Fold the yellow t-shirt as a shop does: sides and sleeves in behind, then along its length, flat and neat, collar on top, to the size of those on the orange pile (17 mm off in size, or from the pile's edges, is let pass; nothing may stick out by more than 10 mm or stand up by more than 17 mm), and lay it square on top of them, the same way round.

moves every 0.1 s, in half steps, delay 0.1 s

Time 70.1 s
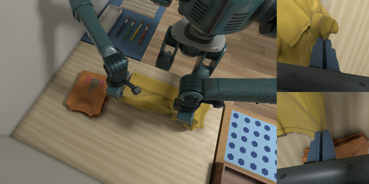C567 R484649306497600492463491407002e451577375 L551638279521596482463491407003e611564282

hold
hold
hold
R501500504498500501500 L504500505498498501500
R502502509497500502500 L504502509495496504500
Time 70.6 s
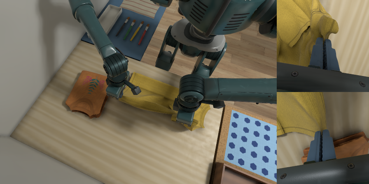C567 R484649306497600491463491407002e451577375 L551638279521596482463491408003e611564282

R504502512494500502500 L506504515494494505500
R505504514492500503500 L508506521492492506500
R505506516491500504500 L508506521490492507500
R506506518491502504500 L508506521489492508500
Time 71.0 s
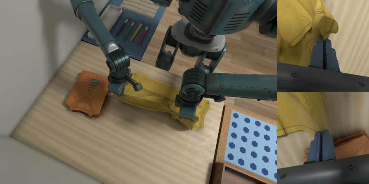C567 R485650308495599487464486408002e450577378 L552639282519596479467486407003e612564281

R506504515490500503500 L507508520490492507500
R506506515490500503500 L507510520492492509500e500490503
R506506515492500503500 L507510520492490509500e506488501
R506508515492500503500 L510510520493490510500
